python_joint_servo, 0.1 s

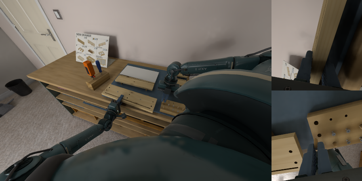R joints 75 102 -99 121 -88 70 77, 256 -424 85, -8 16 -98, -87 -49 -1, 6. L joints 52 -5 -107 56 -91 -32 66, 472 -244 44, 49 -87 0, 0 0 -100, 18. Torso joints 469. Base. Head -40 46. Camera 90 -51 548, 53 -45 -72, -64 -77 0
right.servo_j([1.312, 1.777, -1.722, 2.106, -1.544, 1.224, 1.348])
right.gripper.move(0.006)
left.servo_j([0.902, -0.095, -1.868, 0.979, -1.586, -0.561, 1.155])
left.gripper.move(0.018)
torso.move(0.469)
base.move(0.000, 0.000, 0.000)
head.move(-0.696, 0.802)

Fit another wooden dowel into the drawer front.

right.servo_j([1.328, 1.668, -1.672, 2.076, -1.526, 1.261, 1.506])
right.gripper.move(0.000)
left.servo_j([0.903, -0.094, -1.868, 0.978, -1.582, -0.554, 1.154])
left.gripper.move(0.000)
